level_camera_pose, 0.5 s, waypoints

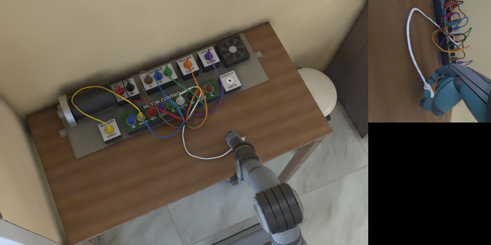R 164 1414 465, 39 87 29, -61 0 79, 2, tips 14 28 90, 18 48 92, 6 37 57. Base. Camera 1424, -1 94 35, 100 1 0
R541854366539587529439500579002t500500500i500500500m500500500 B500500500

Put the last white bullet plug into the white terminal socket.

R542843372521597509456502590000t501504499i499495497m500500496
